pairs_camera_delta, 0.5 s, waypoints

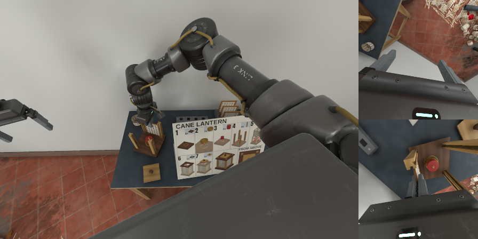R -146 25 708, 0 59 81, -32 77 -56, 3. L -508 43 464, 0 59 81, -92 31 -22, 110. Base. Camera 712, 0 -59 -81

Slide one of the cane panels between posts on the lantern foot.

R: position x=+0 y=+0 z=+0 grip=+21 | base forward=+0 left=+0 turn_left=+0.0
